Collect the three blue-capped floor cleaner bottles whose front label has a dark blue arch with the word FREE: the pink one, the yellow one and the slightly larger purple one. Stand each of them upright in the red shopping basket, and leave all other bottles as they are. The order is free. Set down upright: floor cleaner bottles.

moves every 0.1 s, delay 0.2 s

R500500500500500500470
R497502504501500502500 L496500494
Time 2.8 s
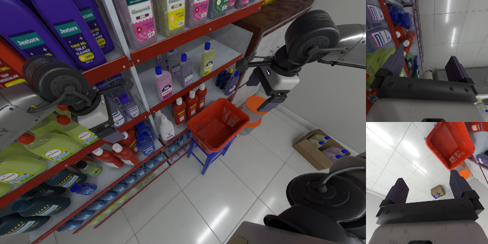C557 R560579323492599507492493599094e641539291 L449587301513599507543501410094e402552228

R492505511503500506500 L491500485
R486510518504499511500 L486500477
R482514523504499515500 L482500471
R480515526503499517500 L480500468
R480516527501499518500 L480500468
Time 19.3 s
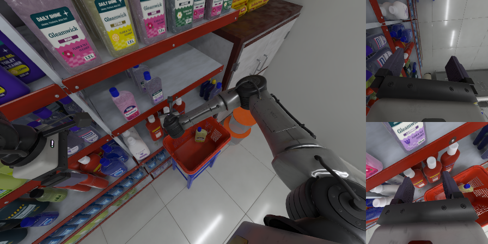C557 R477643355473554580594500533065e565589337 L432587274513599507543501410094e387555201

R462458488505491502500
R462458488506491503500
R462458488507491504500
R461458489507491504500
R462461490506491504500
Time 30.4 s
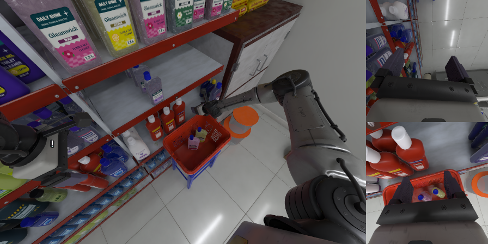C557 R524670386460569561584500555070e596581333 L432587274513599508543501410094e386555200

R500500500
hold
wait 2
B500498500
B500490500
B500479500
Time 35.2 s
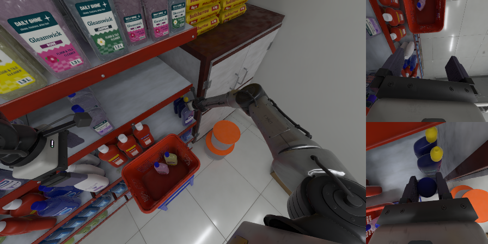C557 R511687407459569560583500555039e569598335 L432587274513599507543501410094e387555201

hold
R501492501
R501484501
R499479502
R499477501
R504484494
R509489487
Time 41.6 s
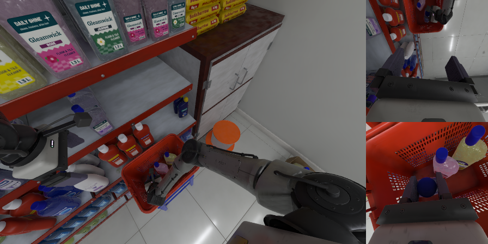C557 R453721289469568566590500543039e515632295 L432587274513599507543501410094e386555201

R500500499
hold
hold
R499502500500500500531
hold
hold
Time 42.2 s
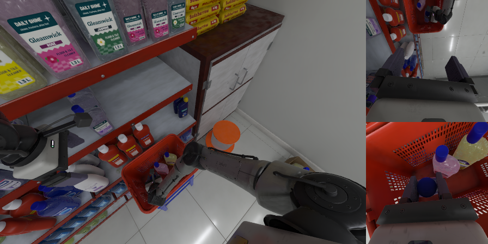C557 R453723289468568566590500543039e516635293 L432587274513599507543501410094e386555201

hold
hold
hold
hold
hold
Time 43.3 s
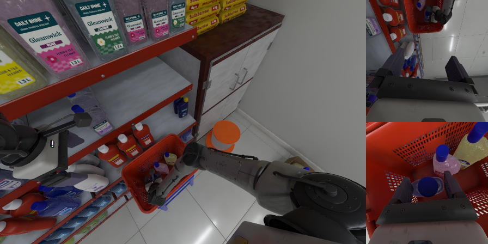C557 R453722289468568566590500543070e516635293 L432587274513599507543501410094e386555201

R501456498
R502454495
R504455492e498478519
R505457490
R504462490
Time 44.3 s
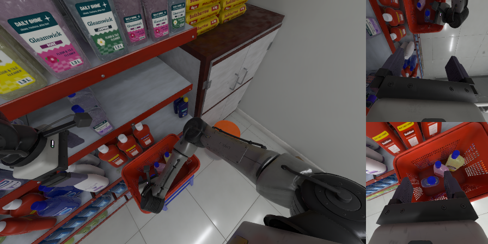C557 R456683283468568566590500543070e516617311 L432587274513599507543501410094e386555201

R500499500
hold
hold
hold
hold
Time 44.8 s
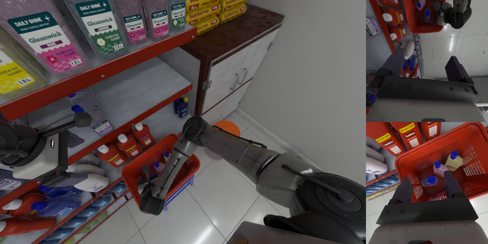C557 R456680282468568566590500543070e516616311 L432587274513599507543501410094e386555201

hold
hold
hold
hold
hold
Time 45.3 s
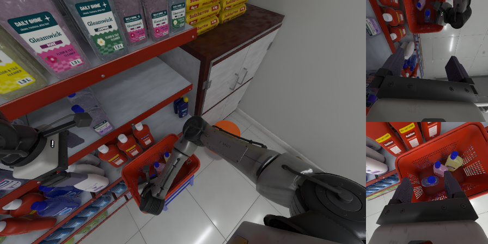C557 R456680282468568566590500543070e516616311 L432587274513599507543501410094e386555201

done
